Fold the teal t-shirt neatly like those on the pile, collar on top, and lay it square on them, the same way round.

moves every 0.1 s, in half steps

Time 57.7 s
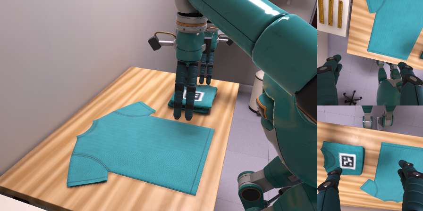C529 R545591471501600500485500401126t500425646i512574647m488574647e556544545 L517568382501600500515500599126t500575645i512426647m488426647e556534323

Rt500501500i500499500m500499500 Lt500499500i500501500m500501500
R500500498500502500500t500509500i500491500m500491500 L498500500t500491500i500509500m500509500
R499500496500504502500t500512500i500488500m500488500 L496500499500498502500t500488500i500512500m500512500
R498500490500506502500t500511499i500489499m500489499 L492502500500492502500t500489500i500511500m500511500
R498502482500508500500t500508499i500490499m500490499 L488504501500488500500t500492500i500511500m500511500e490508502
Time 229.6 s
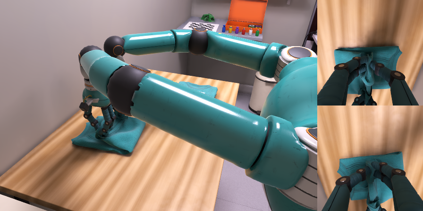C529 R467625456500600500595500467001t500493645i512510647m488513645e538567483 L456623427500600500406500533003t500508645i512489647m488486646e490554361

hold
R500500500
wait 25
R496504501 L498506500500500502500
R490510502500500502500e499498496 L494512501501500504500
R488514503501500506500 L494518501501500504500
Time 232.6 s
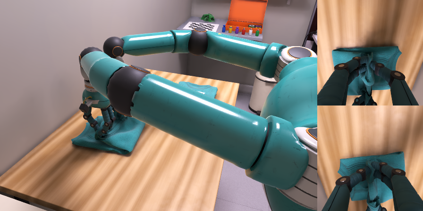C529 R466626457499600500594501467001t500493645i512510647m488513645e538567482 L455625427499600500406498533003t500508645i512489647m488486646e490555361

R486512503501500506500 L494520501503500503500
R489514505501500504500 L495518503503500505500
R490512502501500504500 L494514501
R494506501 L496508501
hold
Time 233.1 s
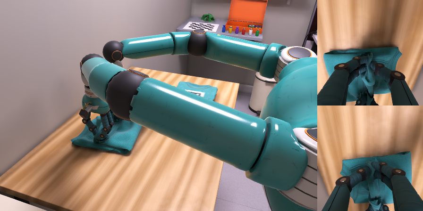C529 R463629457495600501594505467001t500493645i512510647m488513645e537568482 L454629427496600502406495533003t500508645i512489647m488486646e489557361

L500500500500500502500
hold
hold
R496500501502500501500i500485493 L498500500
R494502501503500503500t500508494i500494496m500496498 L494500501500500502500t500491494i500507496m500508496
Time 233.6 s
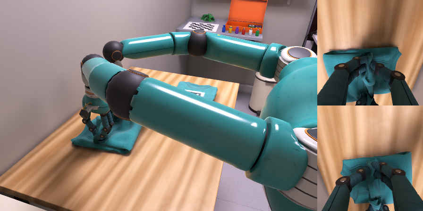C529 R463629457495600502594505467001t500493645i512510647m488513645e537568482 L453629427495600502406494533003t500508645i512489647m488486646e489557360

R492502502501500504500t500488500i500510500m500509501 L492500502501500504500t500511499i500491499m500493499
R491500504501500504500t500474500i500521500m500519501 L490500502501500504500t500524500i500479500m500482500
R488500503501500504500t500472501i500523501m500520501 L490500502501500504500t500526501i500477501m500480501
R490500502501500504500t500482500i500515500m500513500 L490502502501500504500i500484501m500486501
R490500502501500504500t500493500 L490502502501500504500t500507500i500493500m500494500
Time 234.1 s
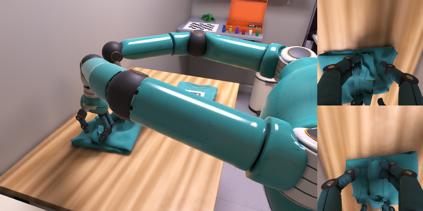C529 R460629458491600503594509467048t500467645i512531647m488532646e537568481 L451629428491600503406491533047t500533646i512469647m488468646e489557361

R490500502501500506500t500499500 L490502502503500503500i500498500
R490502502 L491500504503500505500
R490502502503500503500 L490500502
R490500502503500503500 L490500502501500504500
R490500502501500506500 L490502502501500504500
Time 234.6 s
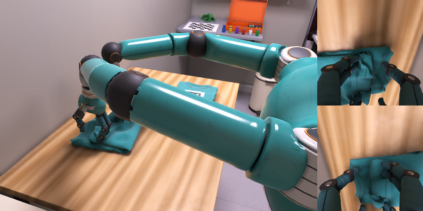C529 R458630459488599505594513467051t500466645i512533646m488534646e536568481 L448629429488599505406487533051t500535646i512467647m488467646e489557361

R490500502 L490502502501500506500
R490502502501500504500 L490500502
R490502502501500504500 L490500502501500504500
R492502502501500504500
L496502501500500502500
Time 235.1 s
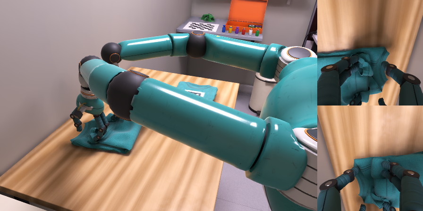C529 R455630459484599505593517468051t500466645i512533646m488534646e536569480 L446629429484599505407483533051t500535646i512467647m488467646e490557361

L498500500
hold
hold
R498500500502500501500 L496500501500500502500
R494498501503500503500 L492498502501500504500
R490498502501500506500 L488498503503500505500
